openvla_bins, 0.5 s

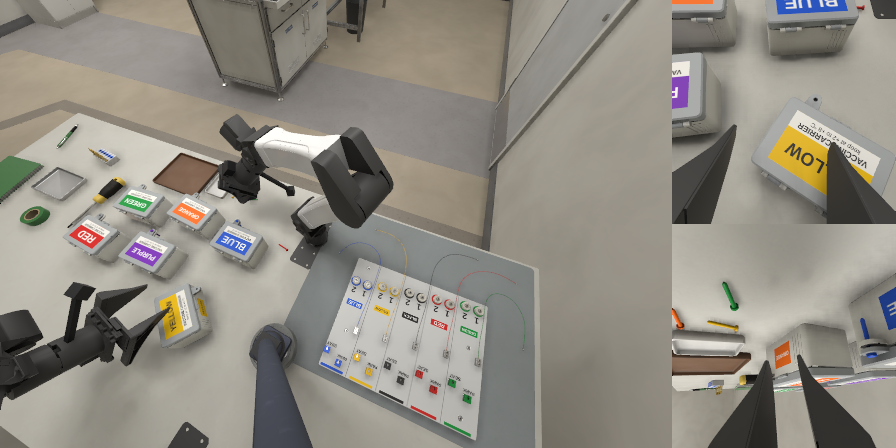R -272 -77 677, -70 43 58, 19 89 -42, 22. L -399 165 502, 36 -18 92, 79 59 -19, 75. Camera 627, 0 -48 -88

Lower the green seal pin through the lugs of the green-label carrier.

128 115 165 119 156 148 76 128 128 128 128 128 128 255
